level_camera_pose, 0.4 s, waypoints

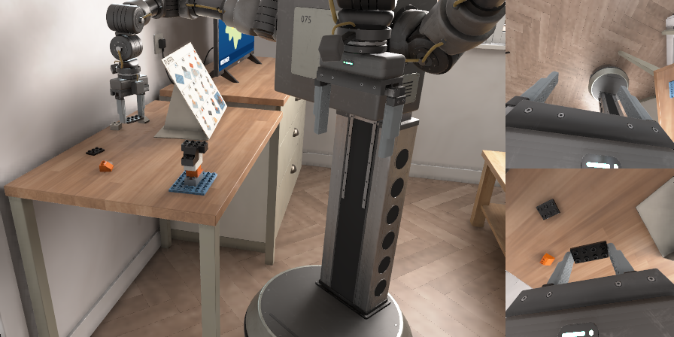R -361 403 1316, -1 100 0, 55 0 83, 63. L 148 209 609, 0 100 0, -62 0 78, 110. Base. Camera 516, 1 40 92, 100 -2 0
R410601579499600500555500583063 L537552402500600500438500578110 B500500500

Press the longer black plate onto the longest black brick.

R437595552500600500536500593053
